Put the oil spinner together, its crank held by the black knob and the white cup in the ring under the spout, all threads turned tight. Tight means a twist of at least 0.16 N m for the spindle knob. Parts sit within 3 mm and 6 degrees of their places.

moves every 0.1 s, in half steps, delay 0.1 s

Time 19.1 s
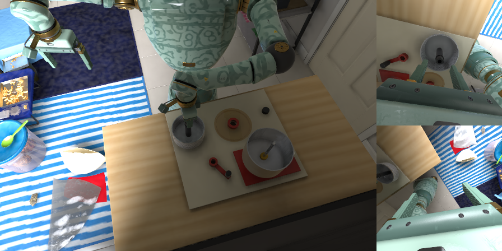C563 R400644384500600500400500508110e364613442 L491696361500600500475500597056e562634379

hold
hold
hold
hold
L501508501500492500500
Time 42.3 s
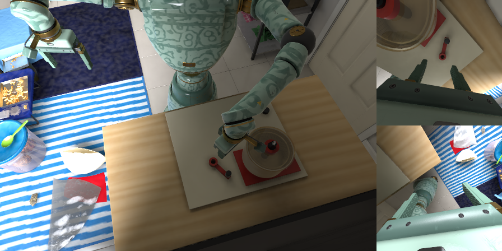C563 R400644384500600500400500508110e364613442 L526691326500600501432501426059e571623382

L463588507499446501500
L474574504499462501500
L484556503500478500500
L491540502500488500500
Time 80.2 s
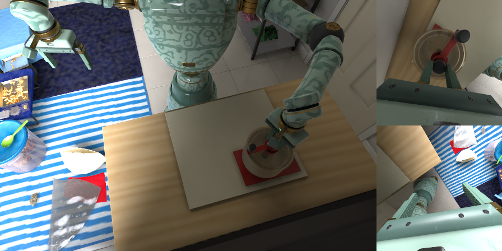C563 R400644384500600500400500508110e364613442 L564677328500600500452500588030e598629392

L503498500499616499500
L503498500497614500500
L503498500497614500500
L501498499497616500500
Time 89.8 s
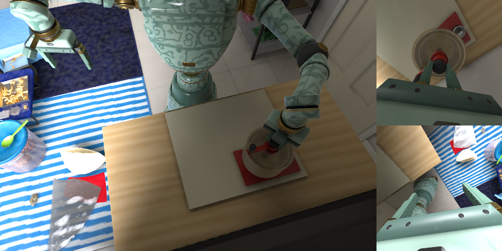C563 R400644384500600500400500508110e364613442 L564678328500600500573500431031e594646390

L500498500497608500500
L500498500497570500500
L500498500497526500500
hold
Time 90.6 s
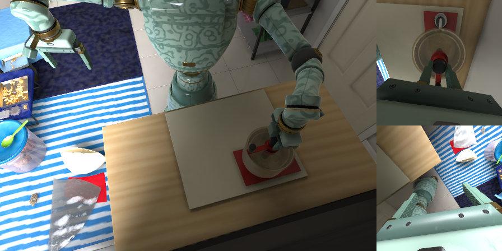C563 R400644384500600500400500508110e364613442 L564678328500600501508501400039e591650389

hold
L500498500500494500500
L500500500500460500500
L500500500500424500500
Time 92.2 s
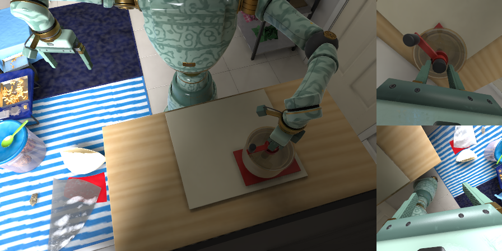C563 R400644384500600500400500508110e364613442 L564678328500600500555500583041e597635392

L500500503501378501500
L500500503501380501500
L500498503501380501500
L500498503503380500500
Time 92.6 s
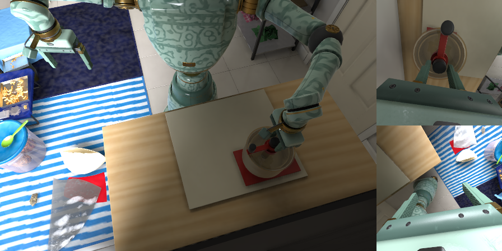C563 R400644384500600500400500508110e364613442 L564678328500600500469500595041e598631392

L500498503503380500500
L499498501501380501500
L500498500500378500500
L500500500500378500500
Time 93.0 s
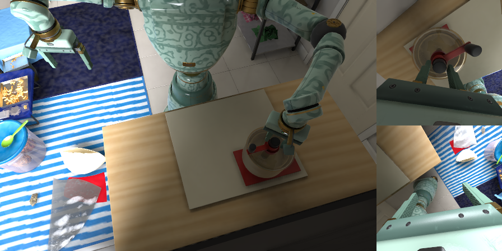C563 R400644384500600500400500508110e364613442 L564678328500600500407500537041e598626393

L499500501501378501500
L499498501501378501500
L500498500503378500500
L499498501501378499500e489470502
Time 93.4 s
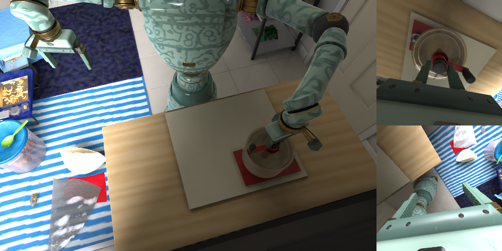C563 R400644384500600500400500508110e364613442 L564678328500600500413500451041e597621393

L499498501501378499500
L500498500500386500500
L501498499500414500500
L500500500500444500484
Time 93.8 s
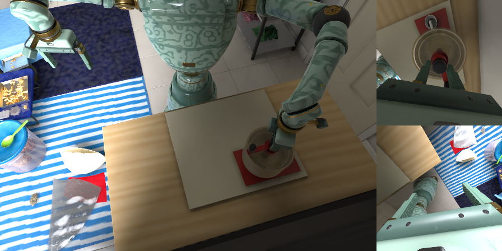C563 R400644384500600500400500508110e364613442 L564677328500600500482500402041e595615393

L499500501500474500500
hold
hold
L499500501500500500500
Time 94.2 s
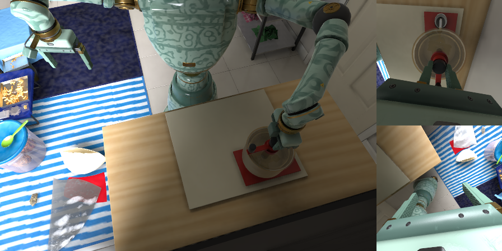C563 R400644384500600500400500508110e364613442 L564677328500600500508500400031e594614394

L499500501500500500493
L499500501500500500504
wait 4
L499500501499534501500
L500500503499570501500
L500500503500594500500
L500500503499608501500
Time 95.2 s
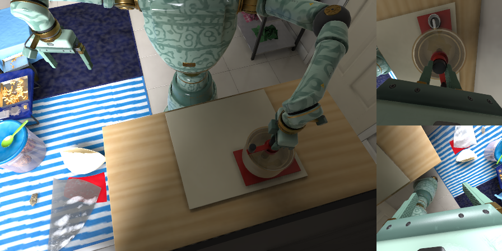C563 R400644384500600500400500508110e364613442 L564677328500600500477500403031e595616393

L500500503499614501500e508518500
L500498503499616501500
L500498503499614501500
L500498503499614501500
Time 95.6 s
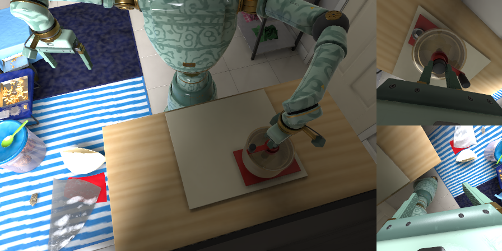C563 R400644384500600500400500508110e364613442 L564678328500600500413501451031e596620393

L500498503499616501500
L501498504499612501500
L503498503499614501500
L503498503499614501500
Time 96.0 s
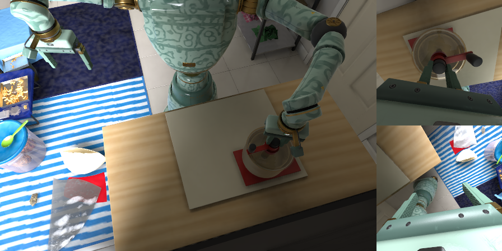C563 R400644384500600500400500508110e364613442 L564678328501600500405501531031e597625393

L503498503499614501500
L503498503500614500500
L504498502500614500500
L503498500499612499500e499516499
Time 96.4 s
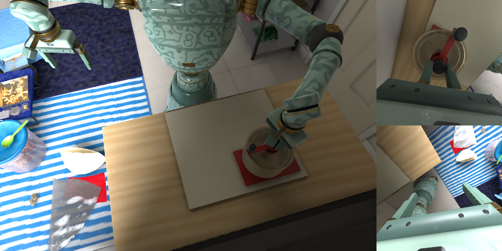C563 R400644384500600500400500508110e364613442 L564678328500600500460500592031e598630392

L503498500499612499500
L503498500499612499500
L503498500497614500500
L503498500497614500500
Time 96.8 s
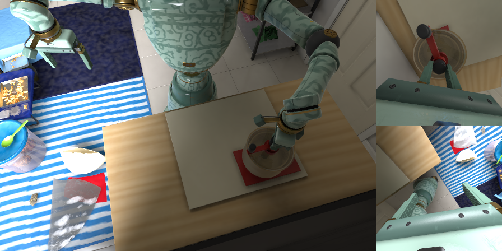C563 R400644384500600500400500508110e364613442 L564678328500600501540499592031e597634392

L501498499497614500500
L501498499497614500500
L501498499497612500500
L501498499497610500500
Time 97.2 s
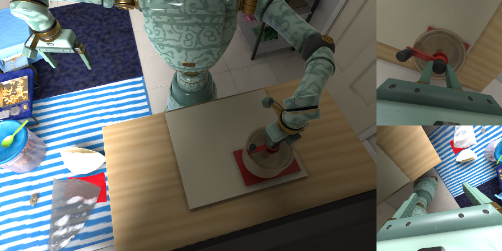C563 R400644384500600500400500508110e364613442 L564678328500600501595499532031e596639391

L501498499497582500500
L501498499499554501500
L501498499499540501500
L501498499499538501500
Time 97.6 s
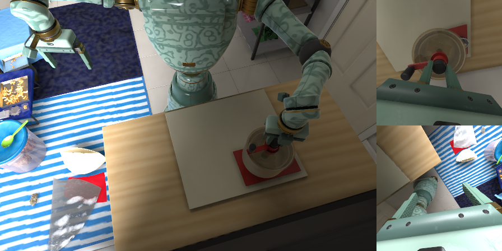C563 R400644384500600500400500508110e364613442 L564678328500600501598500478031e595643390

L501498499499538501500
L501498499499540501500
L501498499499568501500
L500498500499590499500
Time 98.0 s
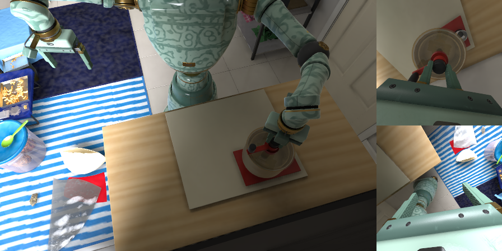C563 R400644384500600500400500508110e364613442 L564678328500600500586500449031e595645390

L500498500499580499500
L499498499499554501500
L500498500499540501500
L500498500499538499500
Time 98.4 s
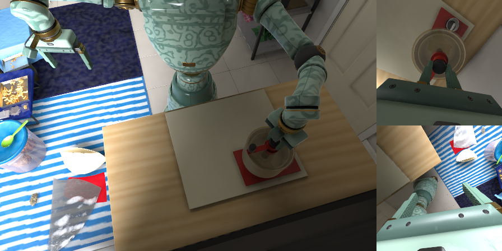C563 R400644384500600500400500508110e364613442 L564678328500600500549501413031e593648390

L500498500499538499500
L500498500497538500500
L500498500497538500500
L500498500499536499500
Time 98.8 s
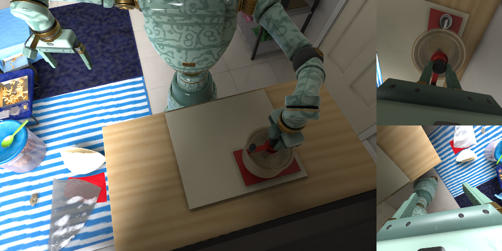C563 R400644384500600500400500508110e364613442 L564678328500600500524500403031e592650390

L500498500499524499500
L500498500500490500500
hold
hold
